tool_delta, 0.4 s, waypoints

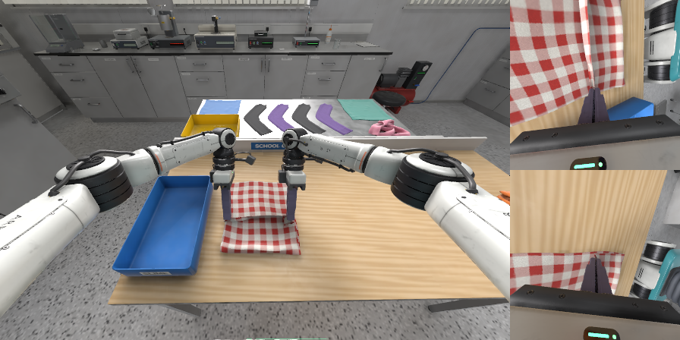R 121 522 293, 0 86 -50, 0 -50 -86, 2. L -94 522 294, 0 87 -50, 1 -50 -87, 2. Base. Head 0 46. Camera 551, 0 72 70, 100 0 0

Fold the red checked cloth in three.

R500500500500500500517 L500500500500500500513
